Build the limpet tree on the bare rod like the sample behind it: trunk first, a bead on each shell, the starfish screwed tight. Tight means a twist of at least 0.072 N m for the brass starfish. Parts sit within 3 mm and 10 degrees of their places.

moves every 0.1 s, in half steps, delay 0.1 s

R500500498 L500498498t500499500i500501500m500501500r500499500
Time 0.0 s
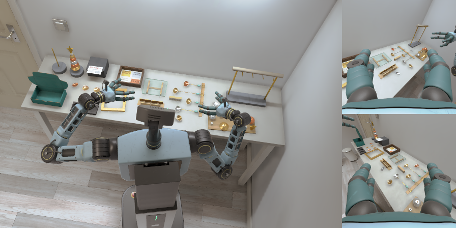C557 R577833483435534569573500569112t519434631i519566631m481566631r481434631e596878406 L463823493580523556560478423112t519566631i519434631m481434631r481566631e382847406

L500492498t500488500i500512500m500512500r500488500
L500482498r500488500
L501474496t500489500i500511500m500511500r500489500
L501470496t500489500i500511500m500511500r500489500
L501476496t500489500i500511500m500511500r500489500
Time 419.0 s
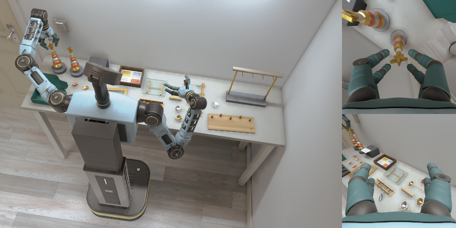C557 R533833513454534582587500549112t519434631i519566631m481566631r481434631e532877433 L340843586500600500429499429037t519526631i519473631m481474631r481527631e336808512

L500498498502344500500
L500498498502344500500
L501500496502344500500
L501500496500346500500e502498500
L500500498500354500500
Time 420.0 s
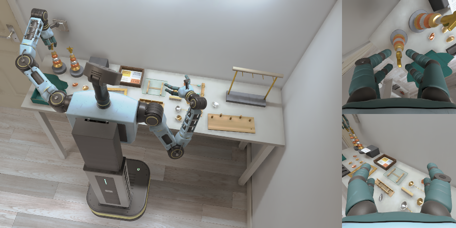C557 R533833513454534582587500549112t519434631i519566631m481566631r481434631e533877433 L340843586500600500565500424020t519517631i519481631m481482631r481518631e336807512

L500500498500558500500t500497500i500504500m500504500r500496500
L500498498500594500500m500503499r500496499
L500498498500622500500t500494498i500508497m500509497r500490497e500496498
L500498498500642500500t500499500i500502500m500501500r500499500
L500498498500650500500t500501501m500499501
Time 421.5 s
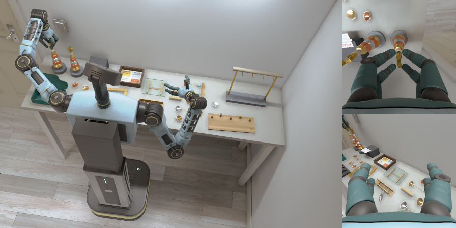C557 R533833513454534582587500549112t519434631i519566631m481566631r481434631e532877433 L340843586500600500405500530012t519514632i519485631m481486631r481515631e336808512

L500498498500602500500
L500498498500550500500t500505500i500496500m500495500r500505500
L501498496500492500500t500513500i500486500m500488500r500512500
L501496496500448500500i500486500
L501498496500408500500i500491500
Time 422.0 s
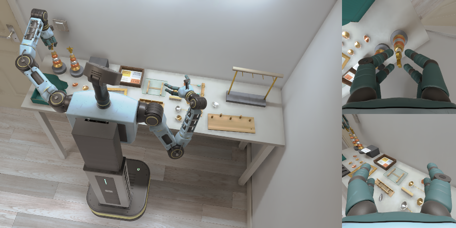C557 R533833513454534582587500549112t519434631i519566631m481566631r481434631e533877433 L340843586500600500429500570028t519522632i519478631m481479631r481521632e336808512

L500498498500378500500i500497500e502496502
L500498498500360500500
L500498498500350500500i500501500m500499500
L500498498500346500500
L500498498500344500500
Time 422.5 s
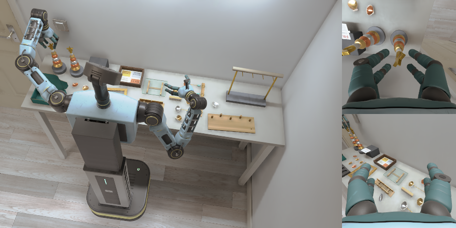C557 R533833513454534582587500549112t519434631i519566631m481566631r481434631e532877433 L340843586500600500401500484038t519527632i519473631m481474631r481526632e336808512

L500498498500344502500e504496503
L500498498500346502500
L500498498502346500500
L501498496502346500500
L501498496502344500500e498498498
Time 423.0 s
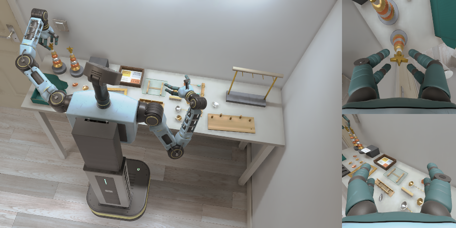C557 R533833513454534582587500549112t519434631i519566631m481566631r481434631e532877433 L340843586500600500455500411037t519527632i519473631m481474631r481526632e336807512

L501500496500344500500
L500500498500344500500
L500500498500352500500
L500498498500394500500
L500498498502442500500t500493500i500507500m500507500r500493500
